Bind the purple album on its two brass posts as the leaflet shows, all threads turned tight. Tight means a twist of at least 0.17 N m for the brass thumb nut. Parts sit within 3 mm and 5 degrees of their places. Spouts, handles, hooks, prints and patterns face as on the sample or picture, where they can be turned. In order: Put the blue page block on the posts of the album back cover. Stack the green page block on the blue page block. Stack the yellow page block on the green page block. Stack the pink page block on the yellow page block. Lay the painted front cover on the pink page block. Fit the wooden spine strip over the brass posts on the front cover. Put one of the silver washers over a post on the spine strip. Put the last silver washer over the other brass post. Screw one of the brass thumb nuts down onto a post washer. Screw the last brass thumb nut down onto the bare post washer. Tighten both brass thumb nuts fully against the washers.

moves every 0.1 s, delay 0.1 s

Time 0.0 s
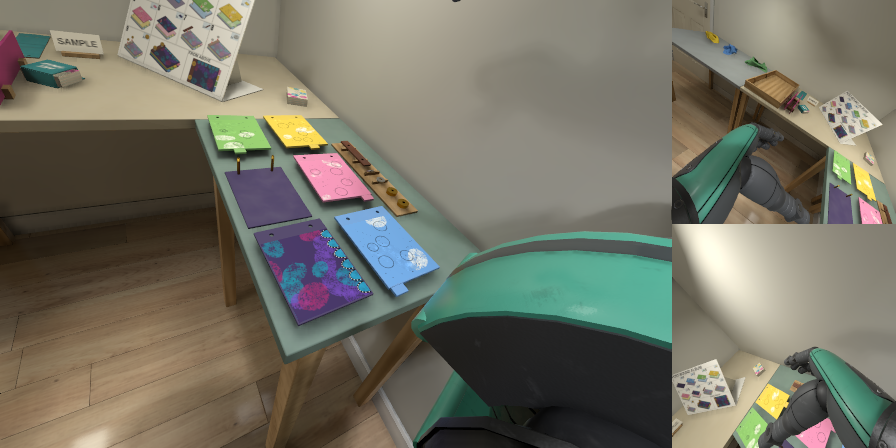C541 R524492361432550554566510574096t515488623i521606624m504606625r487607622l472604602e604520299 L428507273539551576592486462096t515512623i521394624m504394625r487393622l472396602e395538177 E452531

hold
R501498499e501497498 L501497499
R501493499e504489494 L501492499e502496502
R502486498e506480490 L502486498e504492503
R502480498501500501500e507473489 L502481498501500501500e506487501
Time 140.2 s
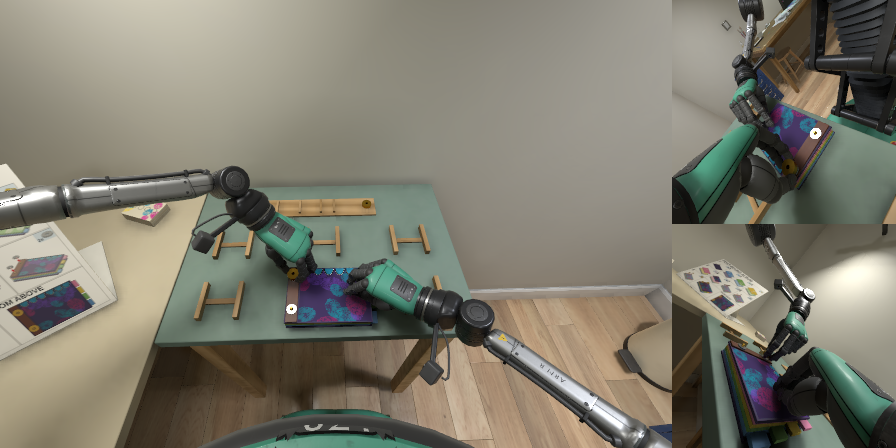C551 R509634313445576535436435540000t514548622i523553627m504550626r487547622l473549609e602590226 L479629322501600501418500557015t515469624i523437625m505441625r490457556l478458551e403551287 E500548

L496501501499558501500
L496500502499558501500e547498524
L496500502499559502500e546496520
L497500503500559502500e542494515
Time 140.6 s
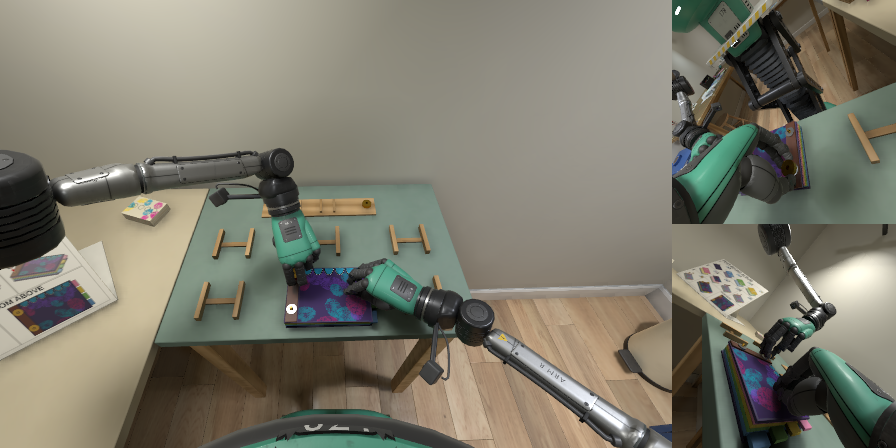C551 R509634313445576535436435540000t514548622i523553627m504550626r487547622l473549609e602590226 L480629322501600500495500600015t514470624i523438625m505441625r490457556l478458551e421551297 E500548

L497500503500558502500
L497500504500558501500e530491509
L497500504500558501500e523488507
L498499504500552502500e516488505
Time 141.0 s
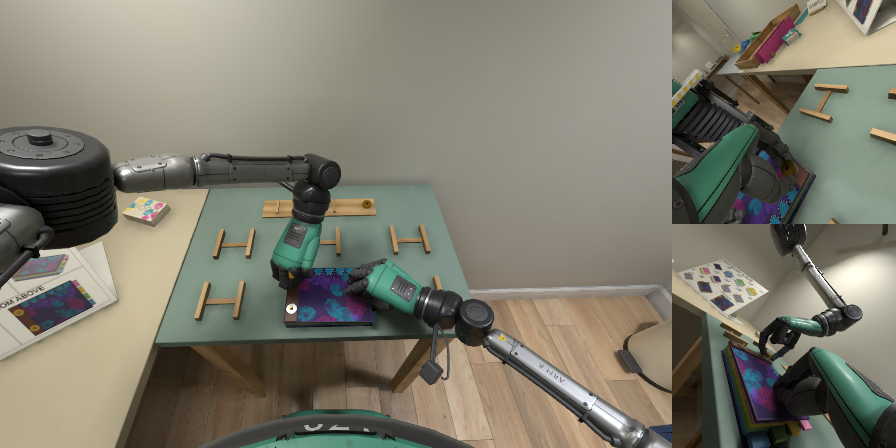C551 R509634313445576535436435540000t514548622i523553627m504550626r487547622l473549609e602591227 L479630322502600500569499572015t513470624i523439625m505441625r490457556l478458551e433548301 E500548

L498499504500531502500
hold
L499499503501502501500
Lt503484495i499510497
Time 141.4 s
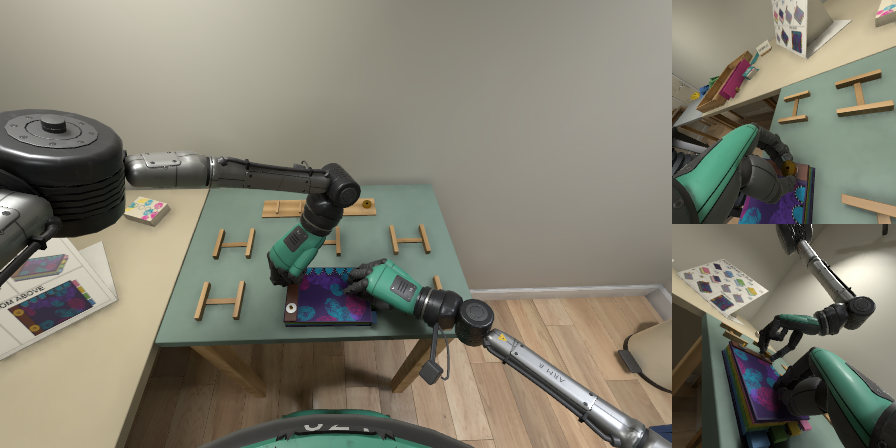C551 R509634313445576535436435540000t514548622i523553627m504550626r487547622l473549609e602591226 L479630322501600500581500558015t513471625i523439625m505441625r490457556l478458551e436546301 E500548

hold
Lt502489497i499506498m500506497
Lt500497500i499501500m500501500
L499499503500493500500t500501500i500499500m500499500
L499499503500472500500t500501500i500499500m500498500
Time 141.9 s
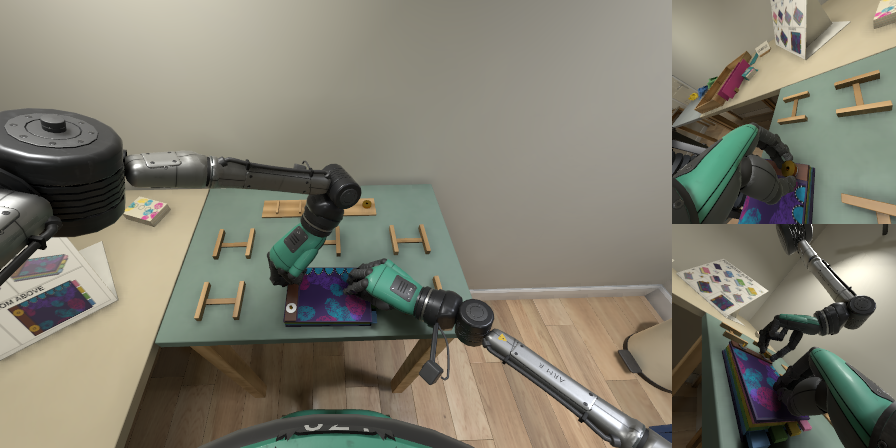C551 R509634313445576535436435540000t514548622i523553627m504550626r487547622l473549609e602591226 L479629322501600500580499561018t513472625i523438626m505440625r490457556l478458551e435547301 E500548

L500499503500453501500t500502500i500498500e490510496
L500500503500443501500t500502500i500498500m500499500
L500500502500442500500t500503500i500497500m500499499e475508493
L499501502500442500500t500502500i500498499m500499499
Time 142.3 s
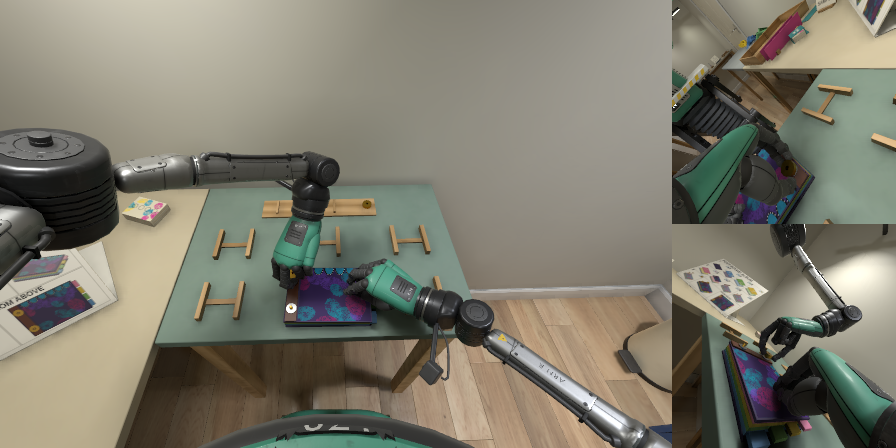C551 R509634313445576535436435540000t514548622i523553627m504550626r487547622l473549609e602591226 L479629322500600500519500598023t513474625i524435626m505437625r490457556l478458551e429551299 E500548

L500500502500442500500m500499499e462504487
L500500501500442500500
L499500501500442499500i499500500e453500479
L499500501500442499500i500501500
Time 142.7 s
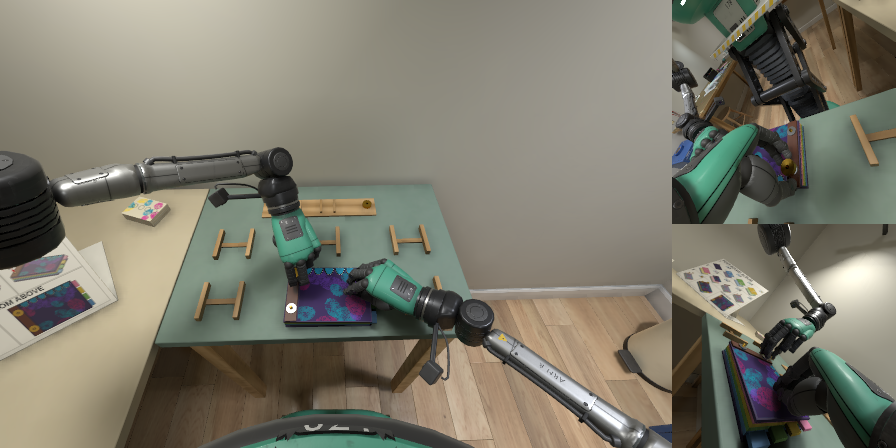C551 R509634313445576535436435540000t514548622i523553627m504550626r487547622l473549609e602590226 L479629323500600500434500575025t513475625i523434625m505436624r490457556l478458551e412552292 E500548

L499501501500442499500t501499500i500500501m500498501r500502503l500501501
L499500501500442500500e459491471
L499500501501445500500l500501501
L499499501501454499500r500500502l500500501e477482483
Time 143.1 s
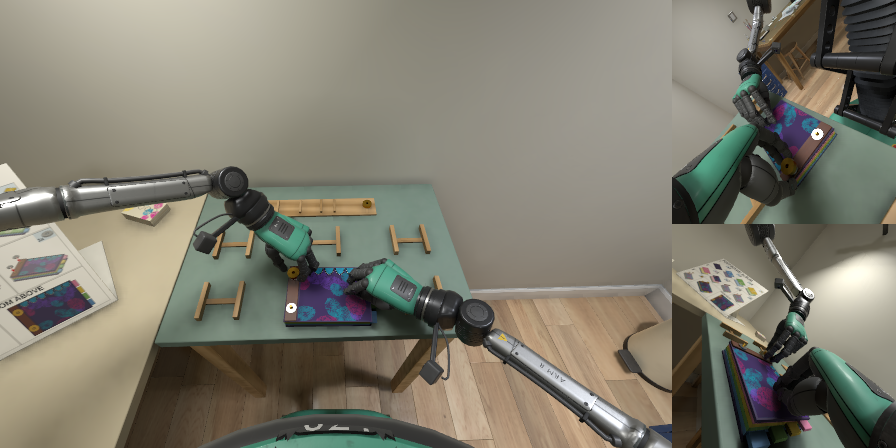C551 R509634313445576535436435540000t514548622i523553627m504550626r487547622l473549609e602591226 L479629323499600500400499506026t514475625i523433626m505434625r490459559l478459552e396549282 E500548

L499500500501462499500l501500502
L500500501500466500500
L500500500500467500500i500501499e491500490
L500500499500468499500i500502499l500500501e490515485
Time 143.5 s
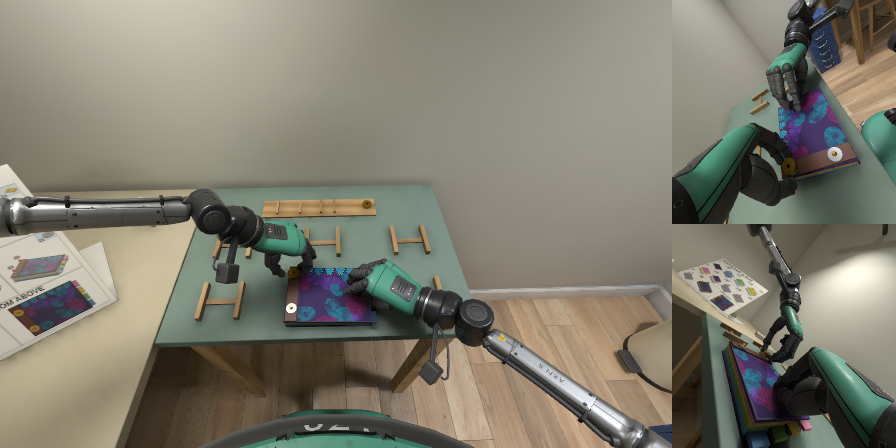C551 R509634313445576535436435540000t514548622i523553627m504550626r487547622l473549609e602591226 L479629323499600500407499464025t514474625i523433626m505434625r490459560l479459554e391544278 E500548

L500501499500467499500i500500499r500500502l500500502e491527481
L500501501500464500500e495536480
L499500502500455501500t501499500e502540483
L499500502501446501500i500500501m501499500r500500502l500500502
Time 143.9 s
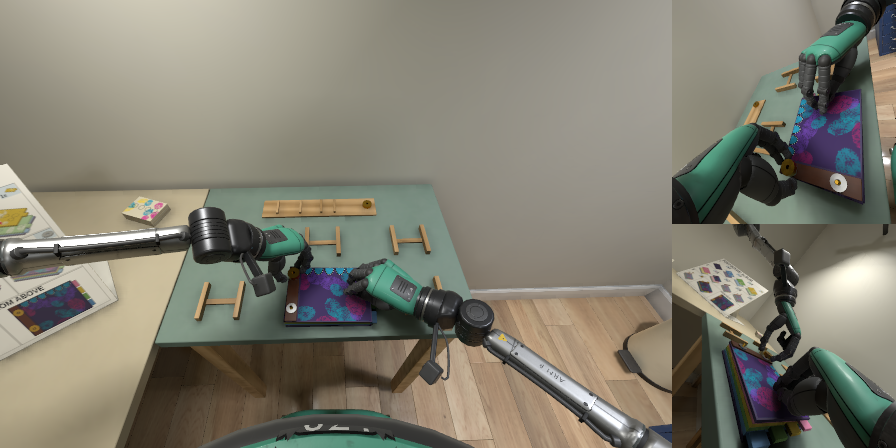C551 R509634313445576535436435540000t514548622i523553627m504550626r487547622l473549609e602591226 L479629322500600499437499422025t514474625i524434625m505434625r490459562l478459555e389557270 E500548

L500499502502442500500i500500501r500500502
L501500501501441500500r500500502e530533513
L501500500500442501500r500500502l500500501
L501500500500449502500
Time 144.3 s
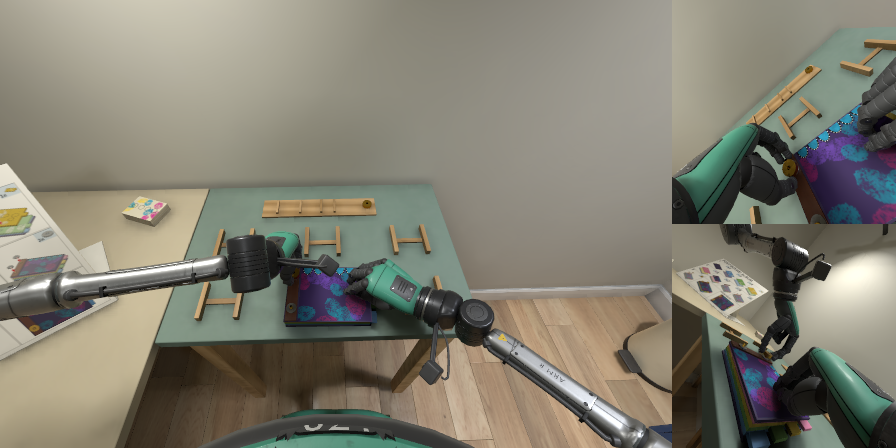C551 R509634313445576535436435540000t514548622i523553627m504550626r487547622l473549609e602591226 L478629323501600500514500401025t514474625i524433626m506433625r490459564l478460557e399571273 E500548

L501500500500469502500
L500501500500488501500r500501501l500501501
hold
hold
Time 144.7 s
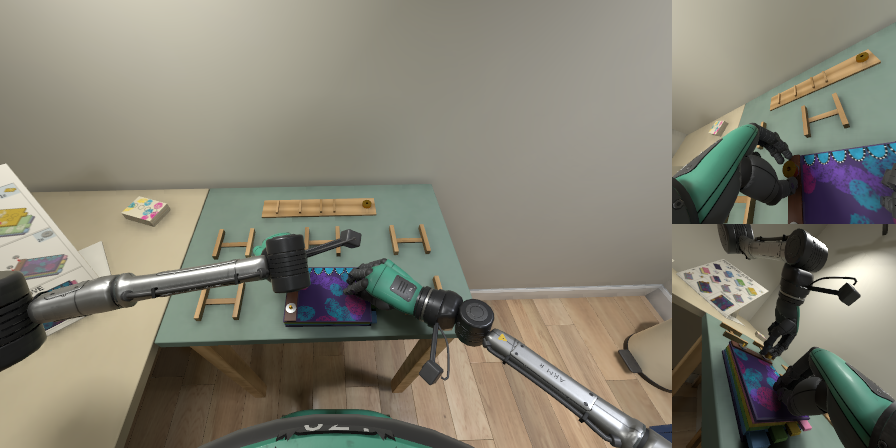C551 R509634313445576535436435540000t514548622i523553627m504551626r487547622l473549609e602591226 L478629323501600500541500409025t515474625i524433626m506433625r490460565l478460558e406576275 E500548

Ll501501501
hold
L501501501
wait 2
L501501501t500497500i500502500m500501500
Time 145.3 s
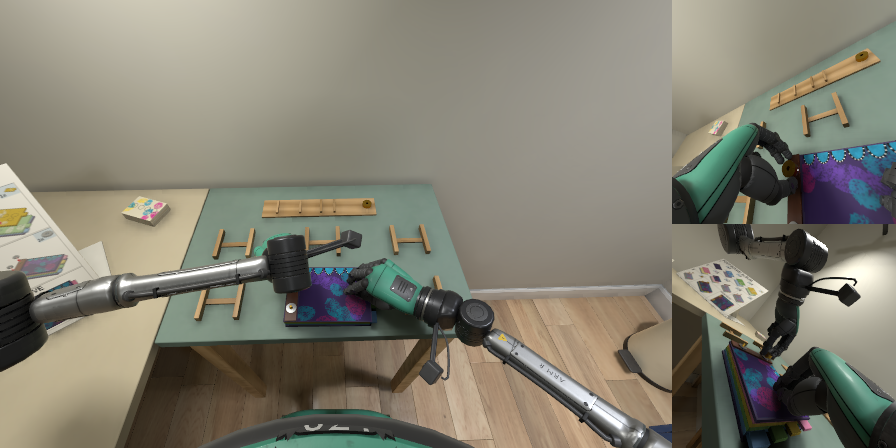C551 R509634313445576535436435540000t514548622i523553627m504551626r487547622l473549609e602591226 L479629322500600500540500409025t515474625i524433626m506433625r490460566l479461559e406576275 E500548

Lt500493500i500506500m500505500
L501501500
L500501501500504500500t501499500i500506500m500505500
L500501502500523500500t501500499i500501499m500505500e482485496
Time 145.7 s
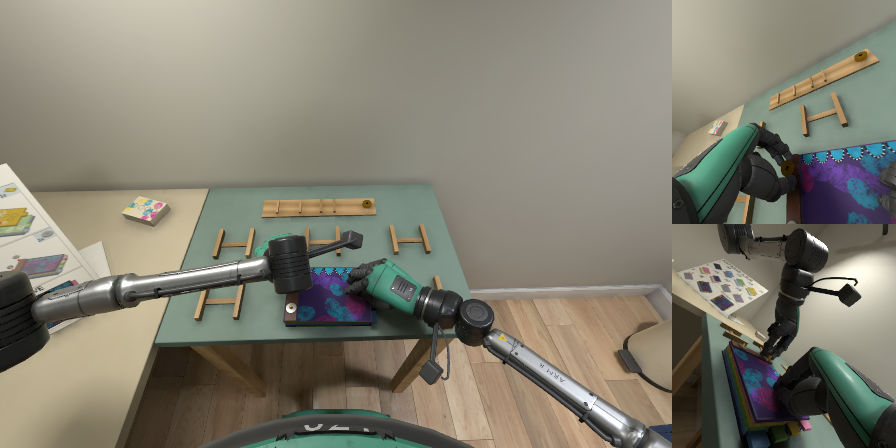C551 R509634313445576535436435540000t514548622i523553627m504551626r487547622l473549609e602591226 L479629322500600500539500408019t514471625i524437626m506437626r490460566l479461559e406576275 E500548

L500502502499544500500t501492498i499504499m500502499
L500501501499555500500t501484496i499506498m500503498r500499498l500499498
L500501501499557500500t501481495i499507498m500504498r500500497l501500497
L500501501499557499500t500481494i499508497m500506497e474467491
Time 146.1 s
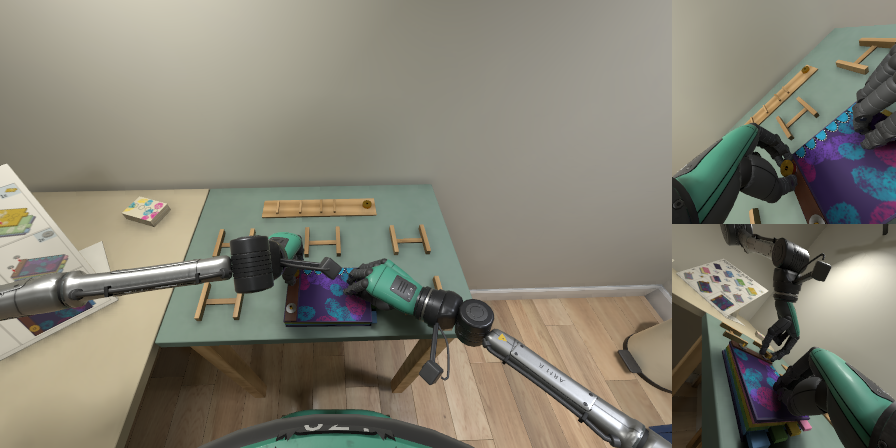C551 R509634313445576535436435540000t514548622i523553627m504551626r487547622l473549609e602591226 L479630323499600499471499404016t516470625i524438626m506438625r490460564l479461558e393565271 E500548

L500501501499556499500t500480494i498510497m500508497r500500497l501499498e483464501
L500501502500549499500r500500497l501500498
L500500502500542499500l500500498
L500500503499538499500r500500497l500500498
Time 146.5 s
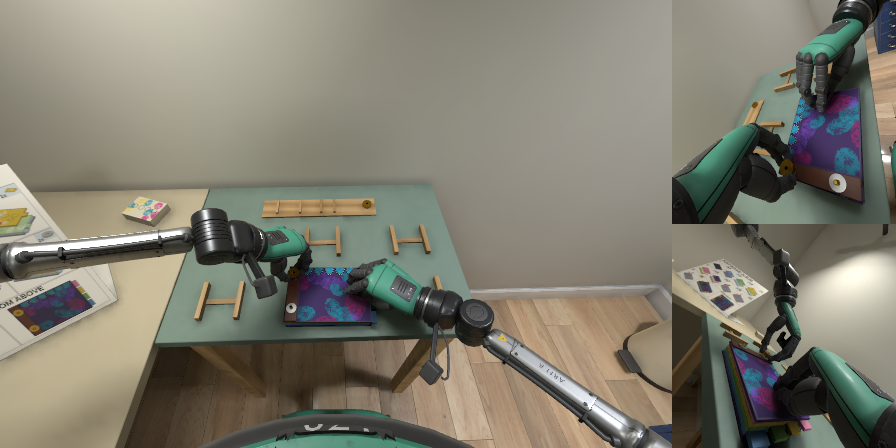C551 R509634313445576535436435540000t514548622i523553627m504551626r487547622l473549609e602591226 L479630322499600500416499446016t515469625i524438626m507438625r490460561l479461555e389553273 E500548

L500501503499537499500
L500501503499537500500r500499497l500499498
L501501502499538500500
L501501502499543500500
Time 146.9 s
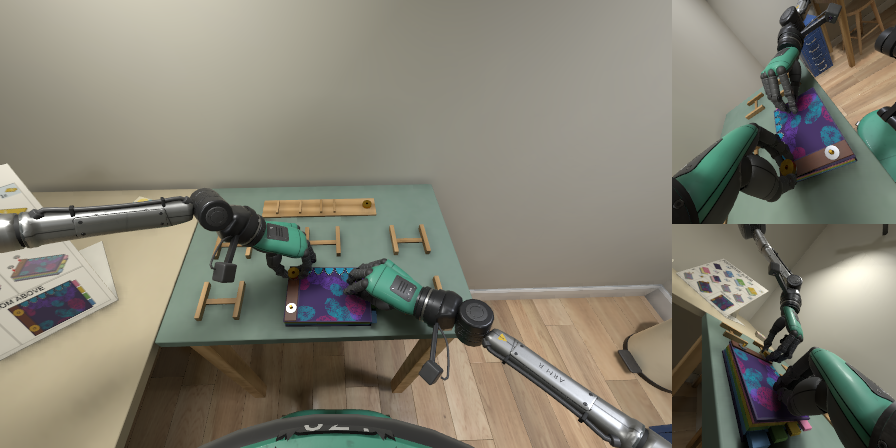C551 R509634313445576535436435540000t514548622i523553627m504551626r487547622l473549609e602591226 L479630323499600500400499495016t516469625i524438626m507439625r491459558l479460553e393552278 E500548

L501501502499551499500r499499498l500499499e528509523
L501500501499557499500
L502500501499559500500
L502500500499559501500e547503529
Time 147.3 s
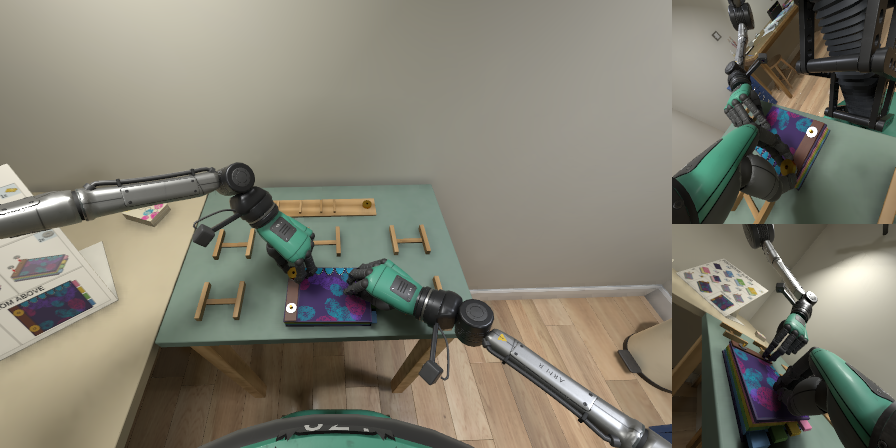C551 R509634313445576535436435540000t514548622i523553627m504551626r487547622l473549609e602591226 L480630323501600501431500572016t516469625i524438626m507438625r490459556l478459552e406555288 E500548

L502500500499558501500r500498499l500499499
L501500500499558501500e547496522
L501499500499559501500e545491519
L501499500499559501500
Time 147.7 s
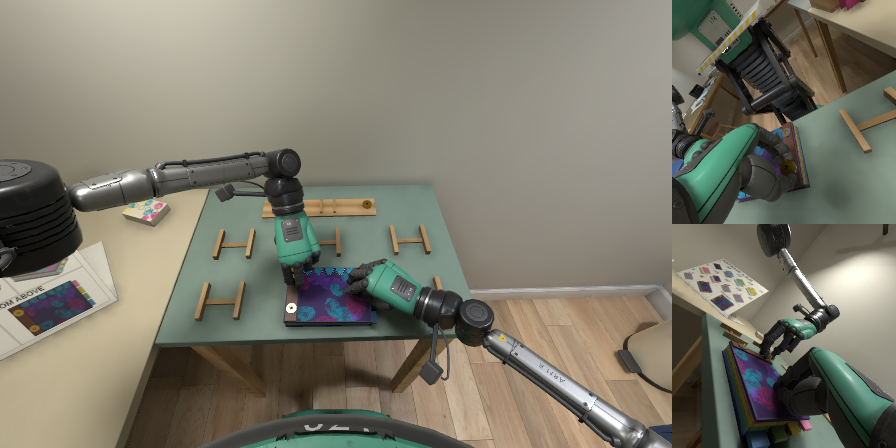C551 R509634313445576535436435540000t514548622i523553627m504551626r487547622l473549609e602591226 L480630323501600501505499600016t515469625i524438626m507438625r490457556l478458551e424554297 E500548

L501499500499559501500e533490511
L500499500499558501500
L500499500500558501500e519487507
L500499500500542501500
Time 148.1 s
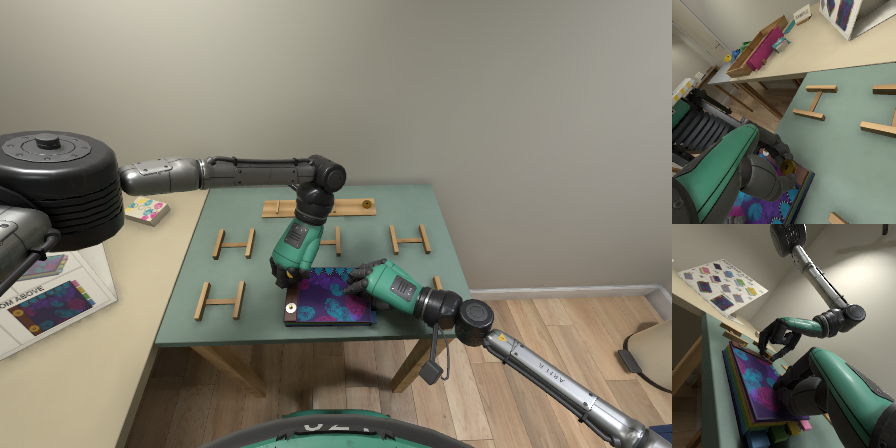C551 R509634313445576535436435540000t514548622i523553627m504551626r487547622l473549609e602591226 L480630322501600500569499572016t515469625i524438626m507438625r490457556l478458551e434549300 E500548

L500499500500520501500
hold
Lt499481494
hold
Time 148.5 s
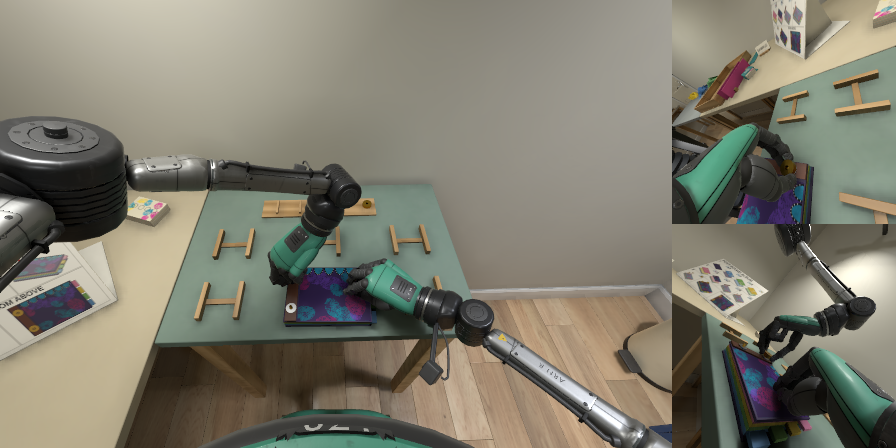C551 R509634313445576535436435540000t514548622i523553627m504551626r487547622l473549609e602591226 L480630322501600500581499559016t515469625i524438626m507438625r490457556l478458551e435548300 E500548

hold
L500498500t500488497i499507498m499505498
L500498500500496500500t500497499i500501499m500501499
L501498500500478500500t500501500i500499500m500499500
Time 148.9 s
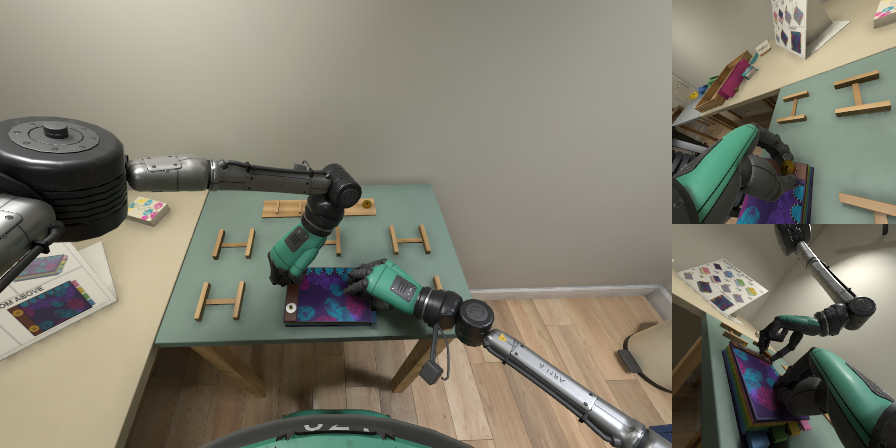C551 R509634313445576535436435540000t514548622i523553627m504551626r487547622l473549609e602591226 L480630322500600500578499563018t514470625i524437626m506438625r490457556l478458551e435548300 E500548

L501499500500457500500t500501500i500498500m501498500
L501500501500445500500t501502500i499498500m500498500e485510495
L500501502500442500500t501502500i499498500m500497500
L500501502500442500500t501504500i500496500m500496500r500501502l500501501e470506491
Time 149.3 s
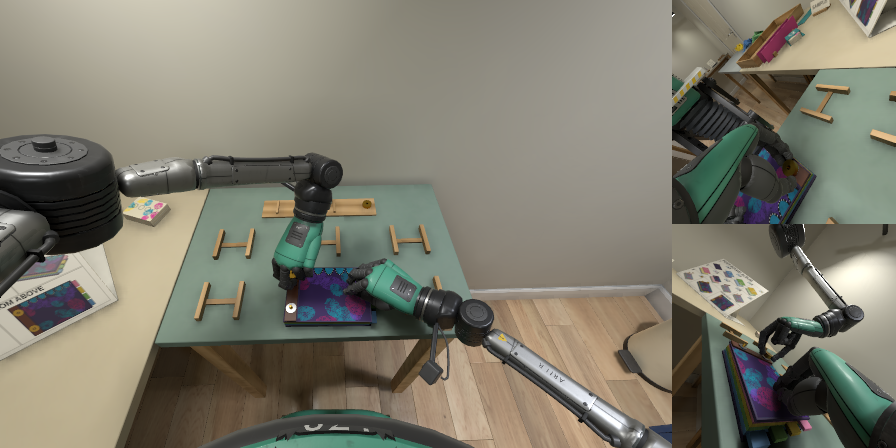C551 R509634313445576535436435540000t514548622i523553627m504551626r487547622l473549609e602591226 L480629322500600501523500597022t514472625i524434626m507435625r490457556l478458551e430552299 E500548

L499501501500442499500t501502499i500497499m500497500r500504503l501503503
L500500502500442499500i500499499m500499500r500501505l500502504
L499501502500442499500t500499500r500501504l501502506e454501479
L500501502501442500500t500499500r500500507
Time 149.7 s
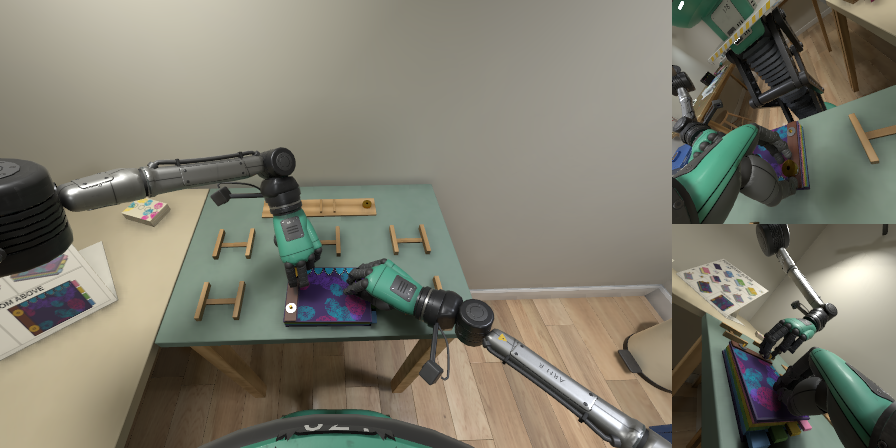C551 R509634313445576535436435540000t514548622i523553627m504551626r487547622l473549609e602591226 L480629323499600500436500577026t515474625i524433625m507433625r490459561l478461556e414554292 E500548

L499501501501442500500l501500504
L499501501501442499500l500500502e458494471
L499500501501444499500l500500502
L500500501501451499500r500500501
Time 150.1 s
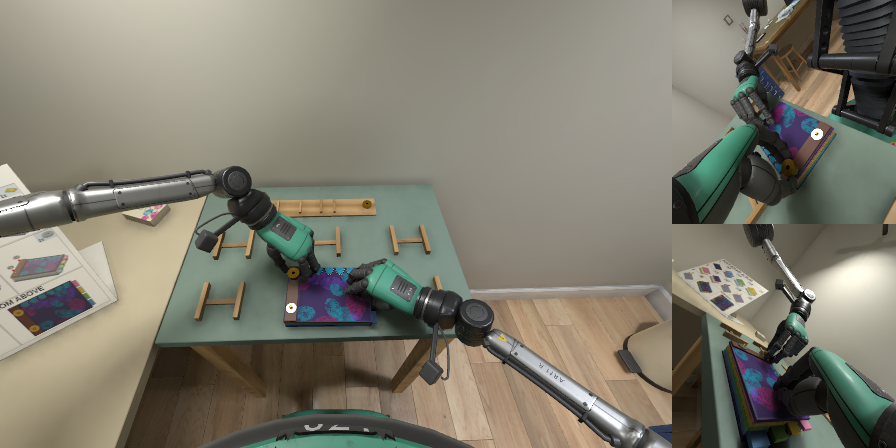C551 R509634313445576535436435540000t514548622i523553627m504551626r487547622l473549609e602591226 L480630323499600500401499517025t515473624i524433625m507433625r490460565l478461559e397551282 E500548

L500500501501458499500e481488485
L500500500501462499500
L501500499500463499500e488505485
L501500499500463499500e490522480
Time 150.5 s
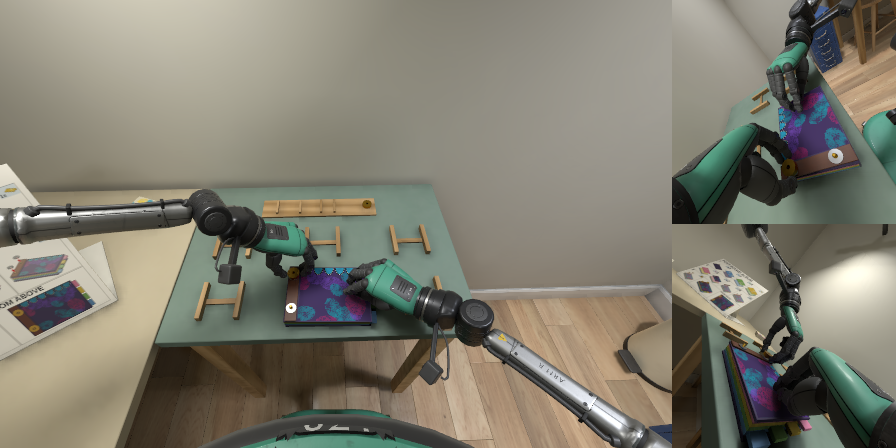C551 R509634313445576535436435540000t514548622i523553627m504551626r487547622l473549609e602591226 L480629323500600500408500462026t515474624i524433625m507433625r490460566l478461560e390549276 E500548

L500501500500462500500e494533478
L500500501500456501500e501540479
L499500502500448501500
L499500502501443500500
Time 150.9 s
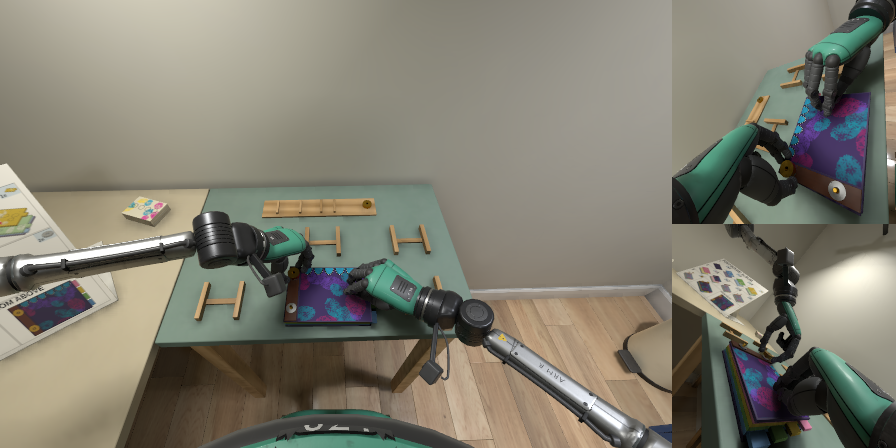C551 R509634313445576535436435540000t514548622i523553627m504551626r487547622l473549609e602591226 L479629323500600499456499410025t515474624i524433625m507433625r490460566l478461560e390563268 E500548

L499500502502441501500
L500500501501441501500
L501500500500443501500e544534515
L501500499500460501500
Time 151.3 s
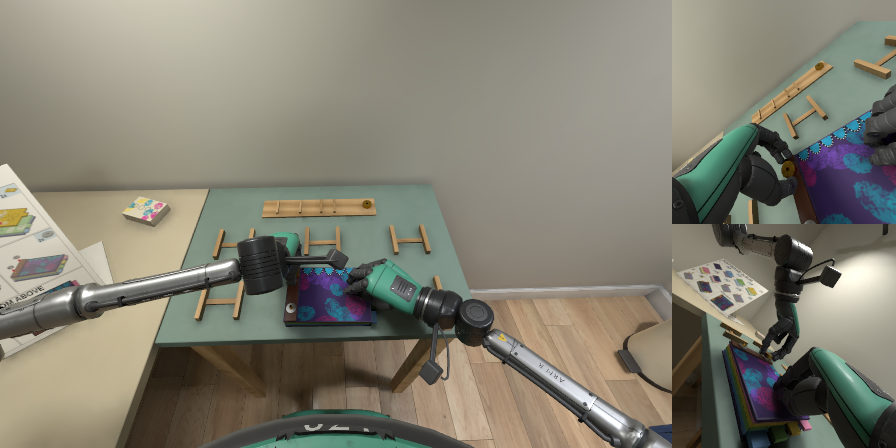C551 R509634313445576535436435540000t514548622i523553627m504551626r487547622l473549609e602591226 L479629323502600500533500406026t515474624i524433625m507433625r490460566l478461560e403577271 E500548

L501500499500482502500
L499501500
hold
hold
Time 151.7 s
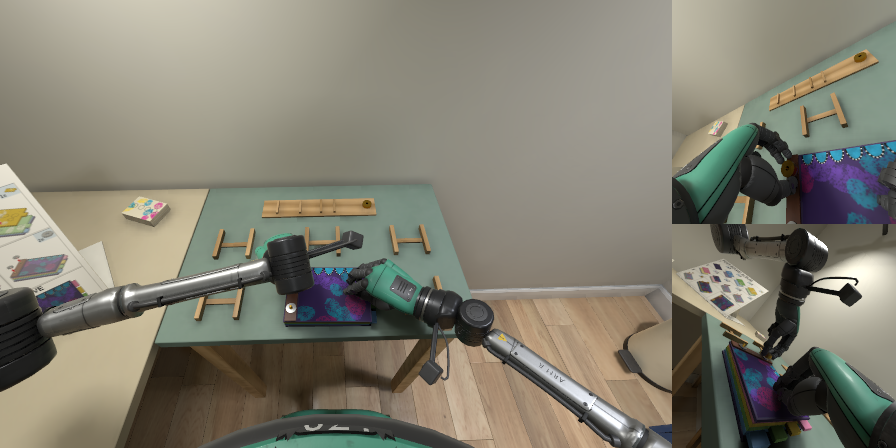C551 R509634313445576535436435540000t514548622i523553627m504551626r487547622l473549609e602591226 L479629323500600500540500408025t515473624i524433625m507433625r490460566l478461560e408580272 E500548

hold
L500501501t500495500i500504500m500505500
L499502501
Lt500495500i500504500m500505500
L499501501500503500500t500501500i500504500
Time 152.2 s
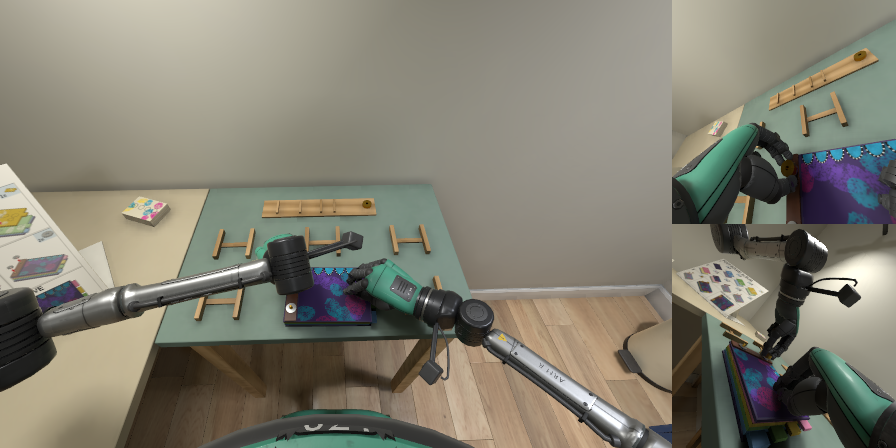C551 R509634313445576535436435540000t514548622i523553627m504551626r487547622l473549609e602591226 L479630323500600500540500408020t515472625i524436625m507437626r490460566l478461560e407580272 E500548

L499501502499522500500i500504500m500500499
L499501502499543500500t500496499i499500500m500502499e464474490
L500501502499556499500t501488497i499501499m499504498r500500499l501500499
L500501501499558499500t501481495i499504498m499507498r500500497l501500497
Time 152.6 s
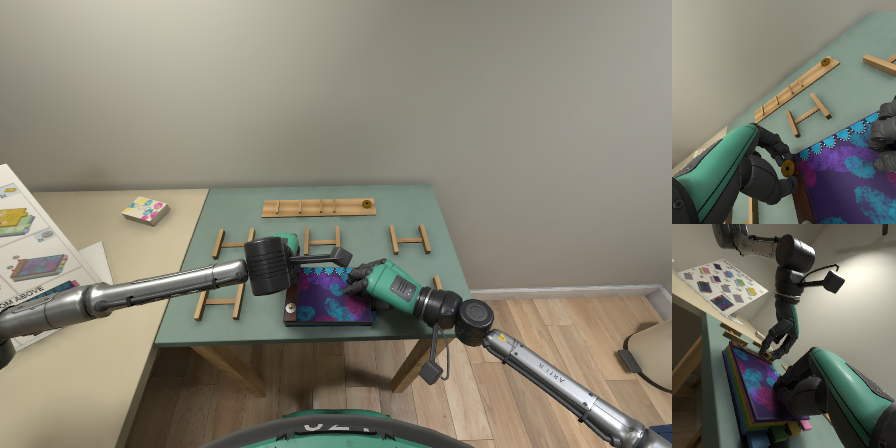C551 R509634313445576535436435540000t514548622i523553627m504551626r487547622l473549609e602591226 L479630323499600499491499400018t515471625i523437625m507439625r490460566l479461560e397572269 E500548

L500500501499557499500t501480494i499508497m499508497e473466493
L501500501500556499500i499509497r500500497e482464503
L502500502500549498500t500484495i499510497r500500497l501500497e491462513
L501499501500542498500e500462520
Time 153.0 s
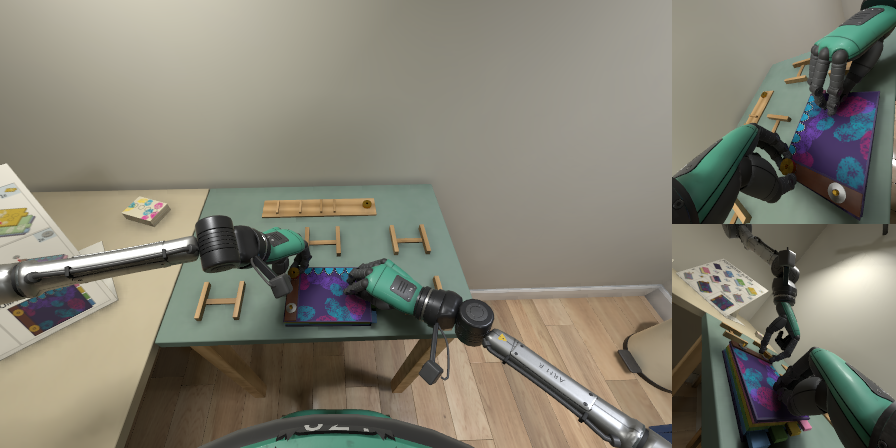C551 R509634313445576535436435540000t514548622i523553627m504551626r487547622l473549609e602591226 L479630323499600500420499440015t515469624i524437625m506440625r490460562l479461556e389558270 E500548

L500499502499537499500r500500497e506467522
L500500502499536500500t501487496i499507498m500505498r500500497l500500498
L500500502499536500500l500500498
L501500501500537499500t500486496i499508498m500506498r500499497
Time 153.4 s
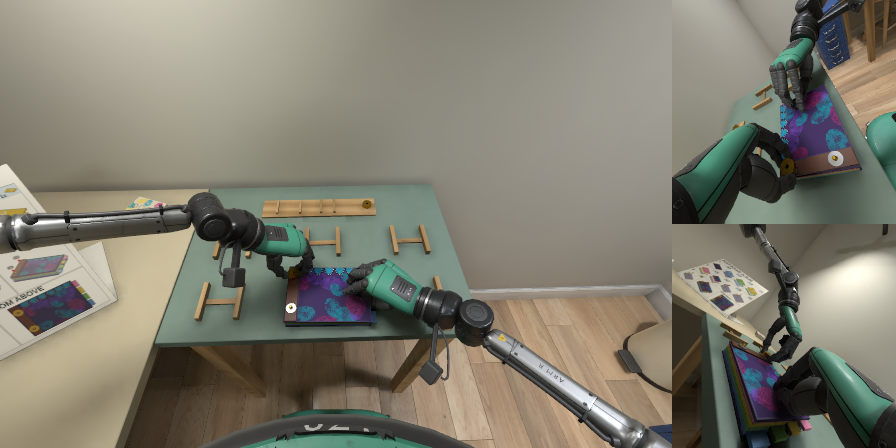C551 R509634313445576535436435540000t514548622i523553627m504551626r487547622l473549609e602591226 L479630323499600500402499480015t515469624i524436625m506440625r490460559l479461553e392549277 E500548

L501500500499543499500t500484495i498510497m500507497l500499499
L501500500499551500500l500499499e527511522
L501499500499557500500r499499499
L501499499499558500500t500487496i499509497m500506497l500499499
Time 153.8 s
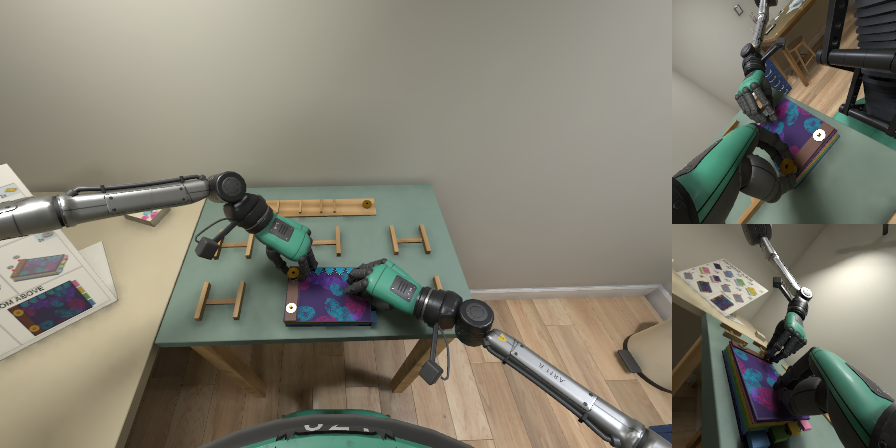C551 R509634313445576535436435540000t514548622i523553627m504551626r487547622l473549609e602591226 L479630323500600500417500555015t515468624i523436625m506440625r490459557l479460552e402553285 E500548

L501499499499558500500t500489497i499508498m500505498r499499499e545502528
L500499499499558500500t500490497r500499499l500499499
L500499499499558500500t501489497i499507498l500499499
L499499499500558501500r500499499e542495517
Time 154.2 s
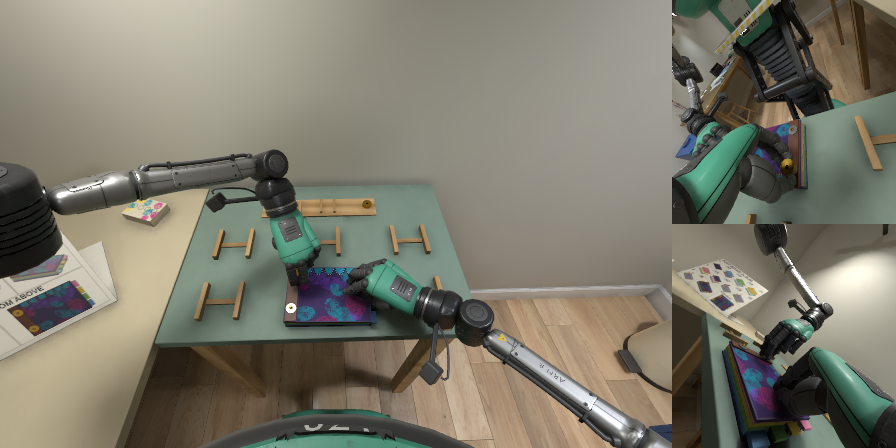C551 R509634313445576535436435540000t514548622i523553627m504551626r487547622l473549609e602591226 L480630322501600500473500596016t514470624i524437625m506440625r490458556l478459551e420554295 E500548

L499498500500558501500
L499498500500558501500t501486496
L498499500499557501500t501488497i499506498r500499500e524489508
L498498501500557500500
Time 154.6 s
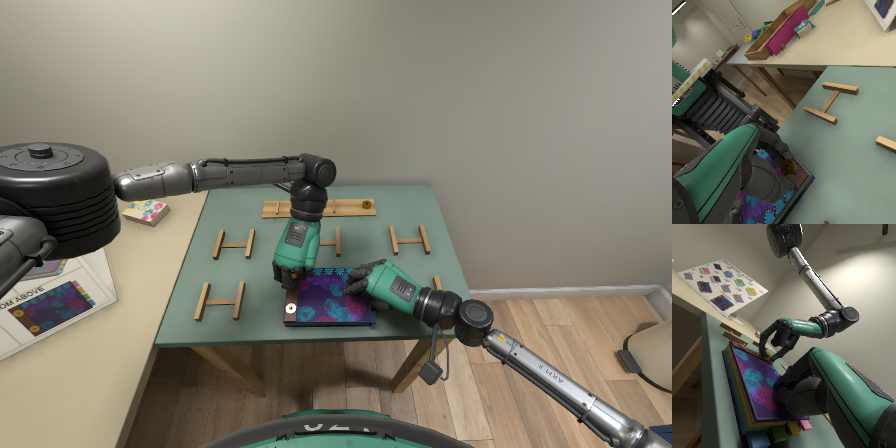C551 R509634313445576535436435540000t514548622i523553627m504551626r487547622l473549609e602591226 L479630322500600500552500585016t514470624i524437625m506440625r490457556l478458551e433551299 E500548

L498498501500543500500t501486496i499507498
L499498501500521501500t502484495m500506497
Lt503482495i499508498m500507497
L499499501500500500500
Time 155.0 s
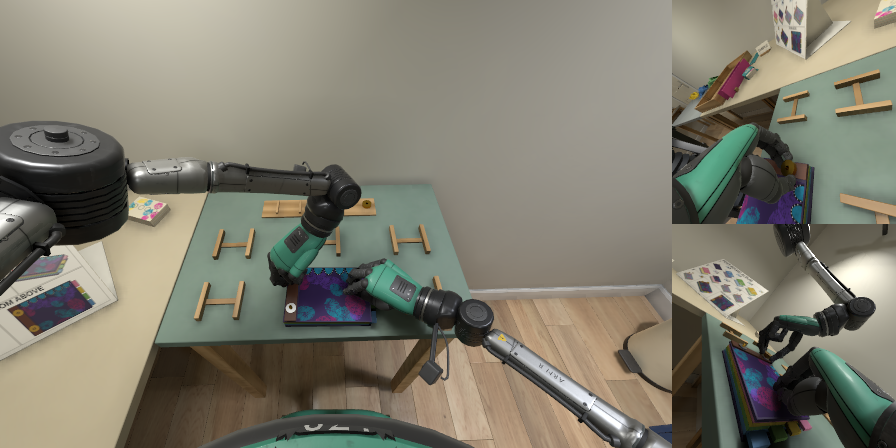C551 R509634313445576535436435540000t514548622i523553627m504551626r487547622l473549609e602591226 L479630322500600500581500558016t514470624i524438625m506440625r490457556l478458551e435549300 E500548

hold
Lt502483495
Lt501492498i499504499m500503499
L499498502t500500499i500499500m500499500
L499498502500485500500t500501500
L500499502500463500500t500501500i500498500m500498500e493506497
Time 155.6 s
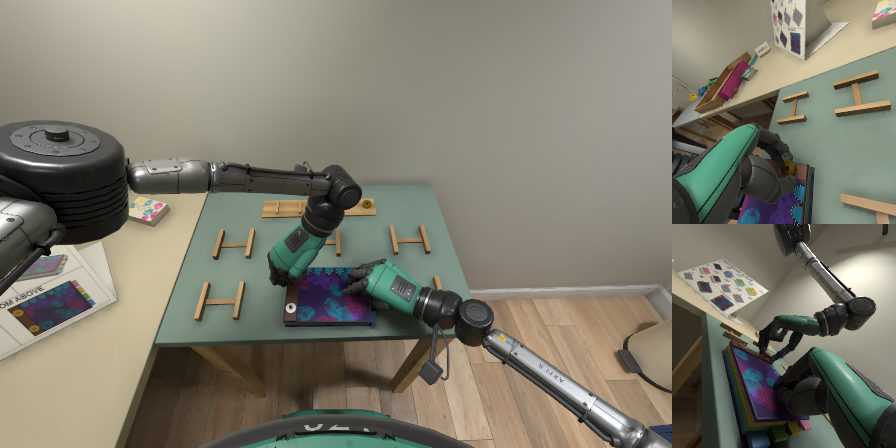C551 R509634313445576535436435540000t514549622i523553627m504551626r487547622l473549609e602591226 L479630322500600500578500563019t513472624i524437625m506439626r490457556l478458551e435549300 E500548

L501500501500447499500t500502500i500498500m500498499
L501501501500441499500t501502500i500496500m500497500
L501501501500440499500t501503500i500498500m500498499e471509491
L501502501500440500500
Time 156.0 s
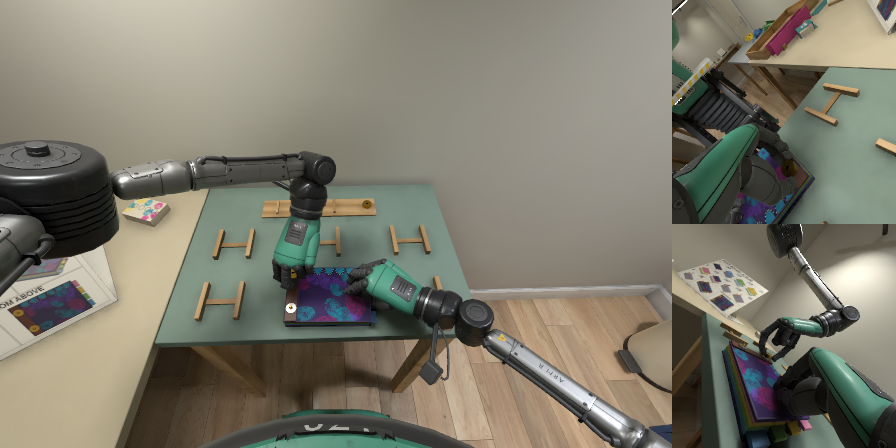C551 R509634313445576535436435540000t514548622i523553627m504551626r487547622l473549609e602591226 L480630322500600500513500599024t514474625i524433625m506435625r490457556l478458551e427553298 E500548

L501501502500440499500t501500500m500498500r500502504l500501504e460504485
L500501502500441499500r500501503l500501503
L499500502500441499500r500502507l501502506e453500477
L500501502500440499500t500499500r500500504l501501502
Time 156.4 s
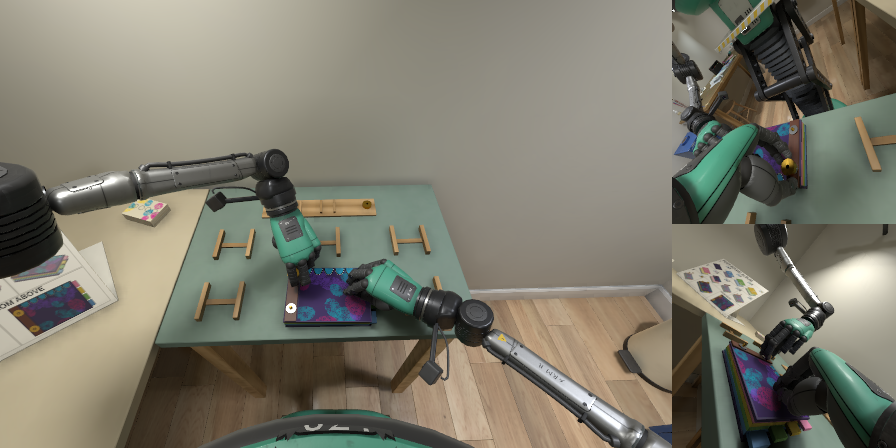C551 R509634313445576535436435540000t514548622i523553627m504551626r487547622l473549609e602591226 L480630323499600501436499577025t515474625i524433625m506434625r490458560l478460554e411554291 E500548

L500500502500440499500r500500504l500500502
L500499502500440499500r500500502l500500502e460491471
L499499501500446498500r500500502
L499499501501454498500
